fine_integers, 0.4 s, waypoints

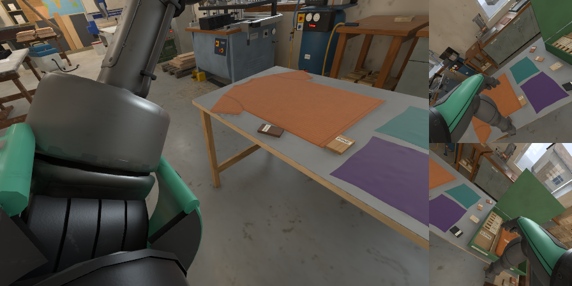R 514 -254 1334, 0 0 -100, 100 0 0, 96, tips 15 -12 123, 21 106 124, 4 106 125, -13 107 122, -28 104 102. L 581 216 1374, 0 0 -100, -100 0 0, 96, tips 15 12 123, 21 -106 124, 4 -106 125, -13 -107 122, -28 -104 102. Base. Head 55 33. Camera 115 73 1289, 40 69 -61, 81 -58 -12
51377,-25354,133392,-22202,-22210,-3,9600,1492,-1201,12307,2112,10562,12425,393,10631,12533,-1256,10666,12164,-2814,10435,10224,58074,21624,137407,22204,-22211,-9,9600,1507,1199,12309,2109,-10565,12424,400,-10618,12530,-1253,-10691,12153,-2813,-10436,10223,0,0,0,9580,5775

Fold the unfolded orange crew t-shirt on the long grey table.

51374,-25351,133397,-22204,-22215,-4,9600,1492,-1200,12307,2112,10562,12425,393,10631,12533,-1256,10666,12164,-2814,10435,10224,58083,21652,137392,22204,-22207,-1,9600,1507,1199,12309,2108,-10565,12424,400,-10618,12530,-1253,-10691,12153,-2813,-10436,10223,3272,12646,9,9568,5774
